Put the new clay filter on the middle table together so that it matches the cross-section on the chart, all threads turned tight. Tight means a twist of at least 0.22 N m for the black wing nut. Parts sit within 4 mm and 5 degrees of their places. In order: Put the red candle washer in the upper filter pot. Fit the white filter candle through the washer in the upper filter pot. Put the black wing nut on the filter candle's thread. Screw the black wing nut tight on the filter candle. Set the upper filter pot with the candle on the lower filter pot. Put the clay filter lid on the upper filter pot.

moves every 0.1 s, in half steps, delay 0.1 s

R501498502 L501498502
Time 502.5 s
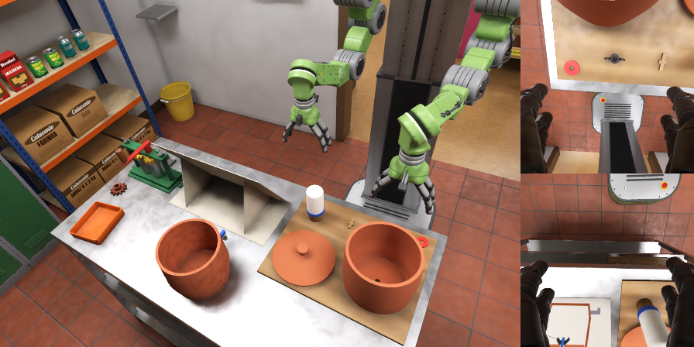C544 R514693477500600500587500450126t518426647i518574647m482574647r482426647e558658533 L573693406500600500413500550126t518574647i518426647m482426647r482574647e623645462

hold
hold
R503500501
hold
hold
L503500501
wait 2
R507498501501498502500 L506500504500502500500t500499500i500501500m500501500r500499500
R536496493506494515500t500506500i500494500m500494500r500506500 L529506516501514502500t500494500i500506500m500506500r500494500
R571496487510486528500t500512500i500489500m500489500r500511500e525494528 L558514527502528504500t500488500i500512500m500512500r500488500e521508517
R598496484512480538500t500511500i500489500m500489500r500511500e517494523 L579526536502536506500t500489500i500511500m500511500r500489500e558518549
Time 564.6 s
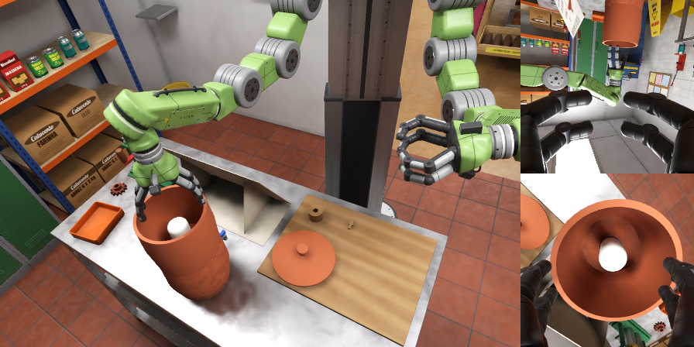C544 R428649382497600498404497473119t518433647i518568647m482568647r482433647e471611442 L548616371404518520481507402030t518523631i518477631m482477630r482523631e610639428

R609506503501502510500t500507500i500489500m500489500r500511500
R613508505501502510500t500505500i500489500m500489500r500511500
R611512505501500508500t500505500i500489500m500488500r500511500
R607522507503500506500t500506500i500489500m500488499r500511499
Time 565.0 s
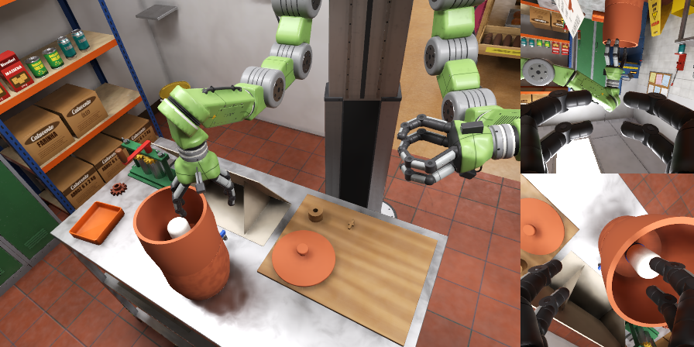C544 R449650382490599498404489474094t518443647i518553647m482553647r482447647e486617447 L549616371404518520481507402030t518523631i518477631m482477630r482523631e610639428

R603532508502500504500t500507500i500489495m500488494r500511495
R597548508t500508500i500489490m500488488r500512489
R589560509t500509499i500488485m500488486r500513486
R579572510504502496500t500509495i500489489m500490490r500511489
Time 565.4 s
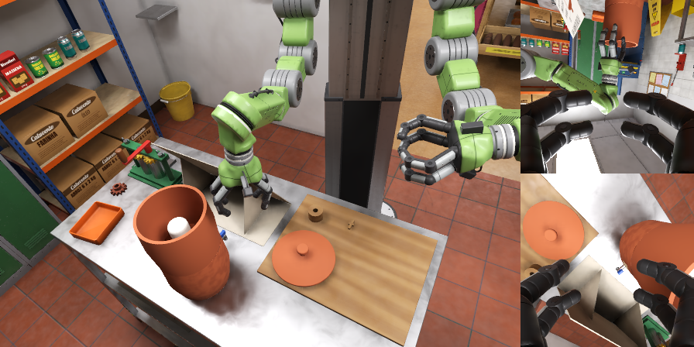C544 R469658383487599498404487474070t518452647i518538640m482536638r482463639e498623452 L549616371404518520481507402030t518523631i518477631m482477630r482523631e610639428

R571578511t500509491i500489494m500490495r500510494
R565584509501500494500t500509488i500491498m500492498r500508498
R563586510499500492500t500511489i500496499
R559590510501500492500t500510493i500497500m500498500
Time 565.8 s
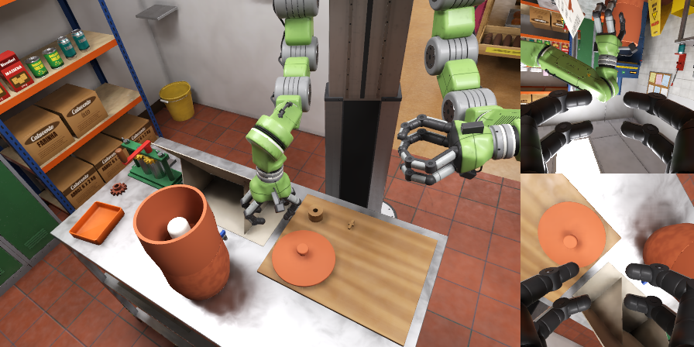C544 R484674384490599500404490474044t518465636i518525631m482524630r482475631e505632457 L549616371404518520481507402030t518523631i518477631m482477630r482523631e610639428

R558590512501500492500t500508497
R555590511499500492500t500497501i500497499m500497499r500503499
R551590511497500492500t500503498i500490496m500491497r500509497
R541580510497500492500t500502499i500499500m500499500r500501500
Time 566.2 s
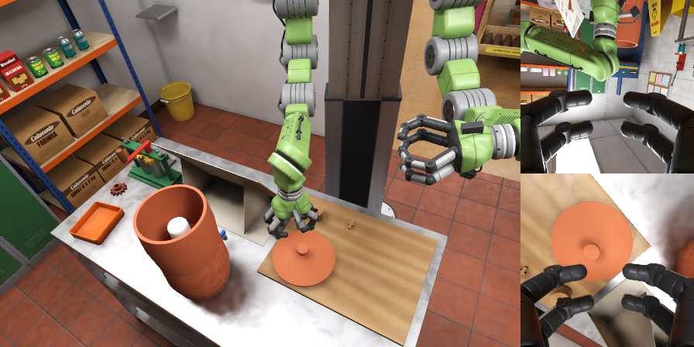C544 R496693386495600501403495474035t518471632i518522630m482522630r482478630e509640461 L549616371404518520481507402030t518523631i518477631m482477630r482523631e610639428

R531564509499500492500t500505499i500503501m500503501r500497501
R517538506
R506514503
R500500502498500498500
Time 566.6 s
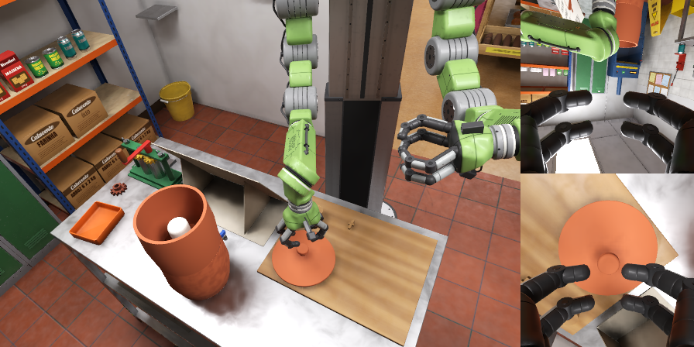C544 R501705387499600501403499474030t518476630i518522630m482522630r482478630e511645463 L549616371404518520481507402030t518523631i518477631m482477630r482523631e610639428

hold
R498502502
R496526502
R494554505
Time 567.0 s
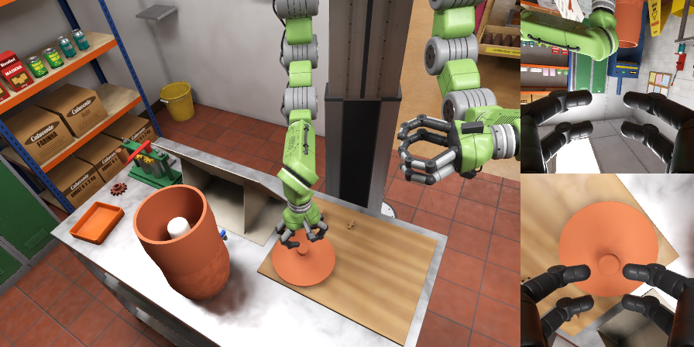C544 R501705387500600500403500474031t518477630i518523630m482523630r482477630e510645464 L549616371404518520481507402030t518523631i518477631m482477630r482523631e610639428

R496566504500498498500
R496562502
R498550502498500500500
R500538504
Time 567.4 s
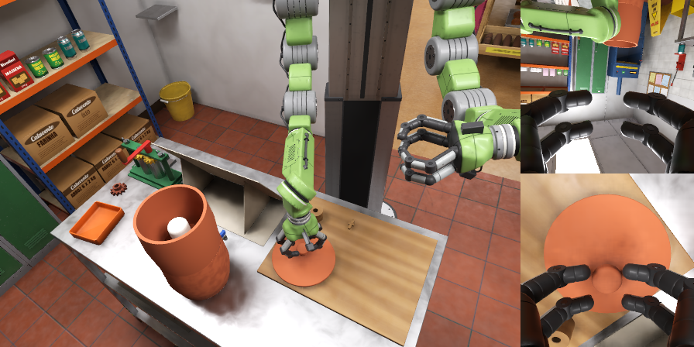C544 R500718387501600501403501474031t518477630i518523630m482523630r482477630e510648463 L549616371404518520481507402030t518523631i518477631m482477630r482523631e610639428

R500520504
R500506504
R500498500
hold
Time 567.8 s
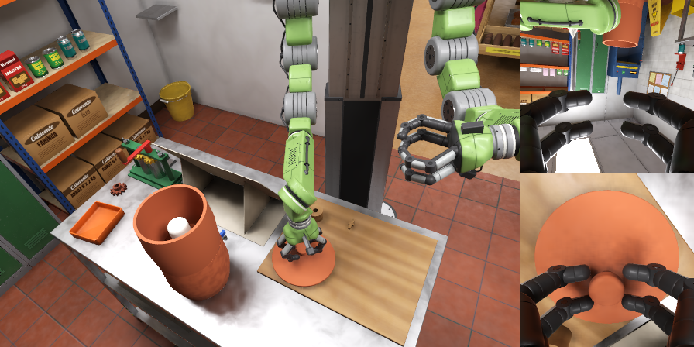C544 R501722387500600500403500474031t518477630i518523630m482523630r482477630e510649464 L549616371404518520481507402030t518523631i518477631m482477630r482523631e610639428

Rt500503500i500498500m500498500r500502500
Rt500506500i500495500m500495500r500505500
hold
Ri500495500m500495500r500505500
Rt500502500i500495500m500495500r500505500
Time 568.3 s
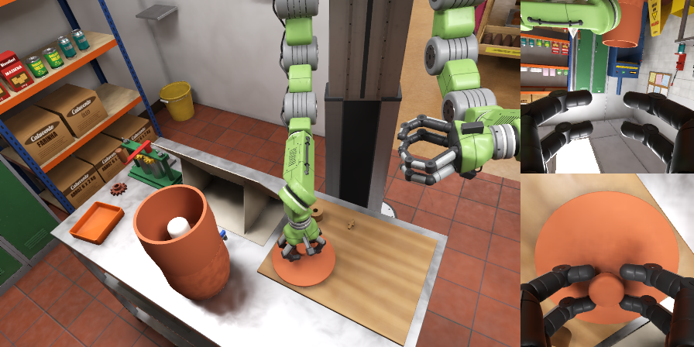C544 R501722387500600500403500474022t518482630i518519630m482519630r482481630e510650464 L549616371404518520481507402030t518523631i518477631m482477630r482523631e610639428

Rt500502500i500495500m500495500r500499500
Rt500503500i500495500m500501500r500499500
Rt500501499i500497498m500496498r500505498
Rt500507495i500487492m500486492r500517492
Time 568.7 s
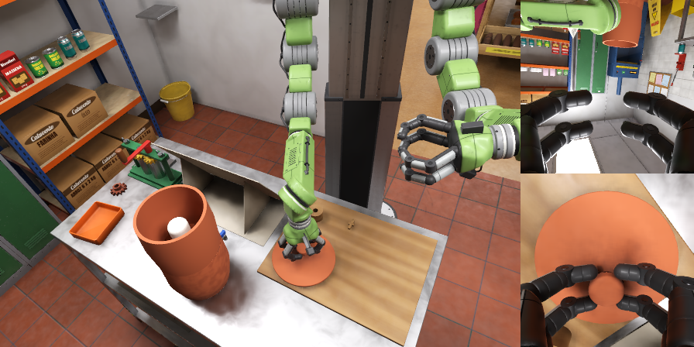C544 R500722387500600500403500474015t518484631i518514631m482517631r482482631e510649464 L549616371404518520481507402030t518523631i518477631m482477630r482523631e610639428

Rt500512492i500481487m500479487r500522487
Ri500483489m500482489
Rt500511494i500481488m500481489r500521487
Rt500512493i500479486m500479487r500523485
Rt500513491i500477484m500477485r500525483
hold
Rt500512493i500479486m500479487r500523485
Rt499508495i500484490m500485491r500518489
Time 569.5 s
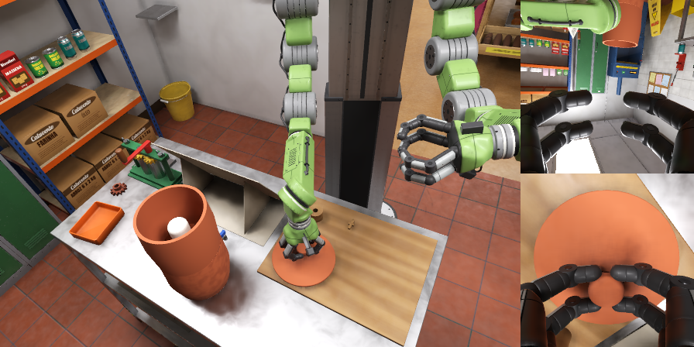C544 R500723387500600500403500474008t519488628i518511629m482512628r482486629e510650464 L549616371404518520481507402030t518523631i518477631m482477630r482523631e610639428

Rt499507496i500485491m500485492r500518490
Rt499508495i500484489m500484490r500519488
Rt500511493i500481487m500481488r500522486
R500494502t500512492i500479485m500479485r500524483
R500478502t500513491i500478484m500477484r500525482
R500454500
R503424494498506500500t501513492r500524483
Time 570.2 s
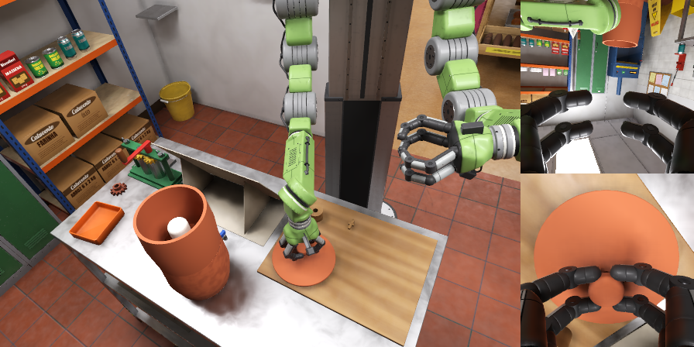C544 R501722387500600500403500474008t518487628i518511629m482512629r482487629e510649464 L549616371404518520481507402030t518523631i518477631m482477630r482523631e610639428

R505402487498512500500
R500388478498512502500
R493384475500510504500
R485384471501506506500
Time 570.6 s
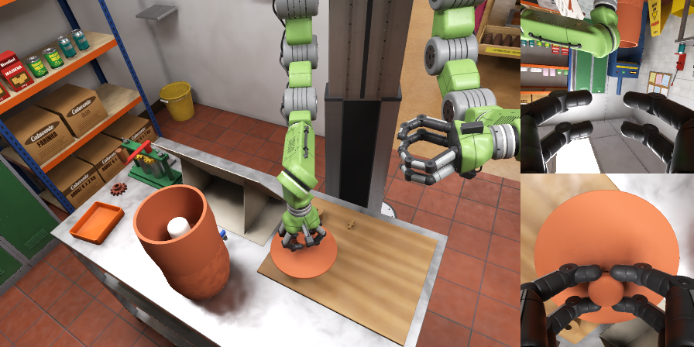C544 R501704384499600498402499480007t519488628i518511629m482511629r482487629e510644463 L549616371404518520481507402030t518523631i518477631m482477630r482523631e610639428

R479386472501502506500e494450456
R469388475501498506500e489454455
R464390480501496508500e488446459 Le500500498
R458390484501496508500
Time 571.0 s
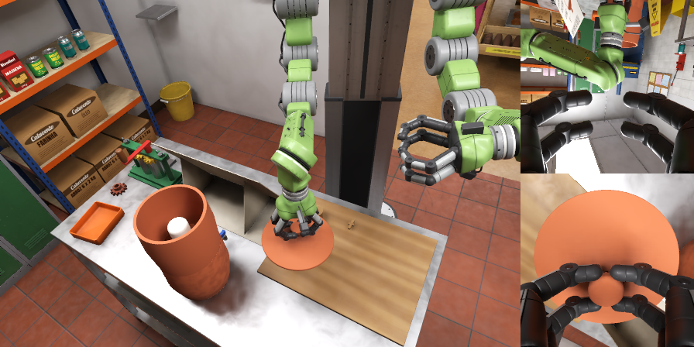C544 R497683379495600498402495482007t519488628i518511629m482511629r482487629e509635455 L549616371404518520481507402030t518523631i518477631m482477630r482523631e610639428

R452392487501496508500
R445396489501494508500
R439400492501494506500 L500498504
R429408497503494506500
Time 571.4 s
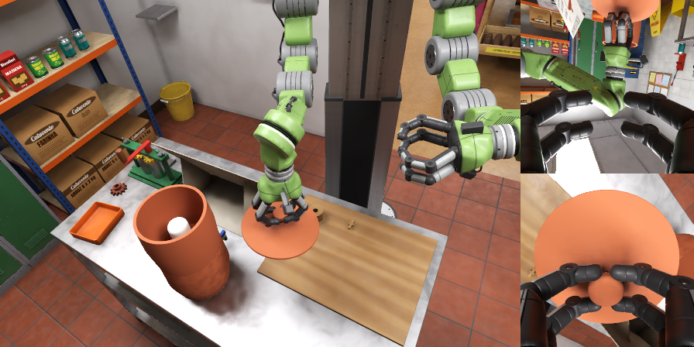C544 R487662375490599498403490478007t519488628i518511629m482511629r482487629e506623449 L549616371404518520481507402030t518523631i518477631m482477630r482523631e610639428

R422416500m500479485r500525482
R412428505502496502500
R404440510
R397456514500498498500
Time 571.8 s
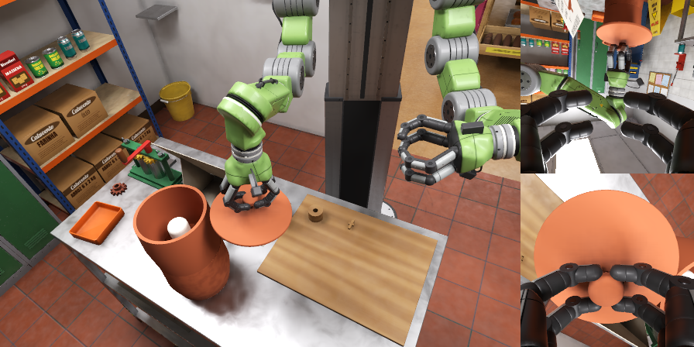C544 R471645374488599500404488475007t519488628i518511629m482511629r482487629e499610445 L549616371404518520481507402030t518523631i518477631m482477630r482523631e610639428

R393468517500498496500e443454492 Le500500496
R389480517499500494500
R389486519499500494500
R390494521499500494500
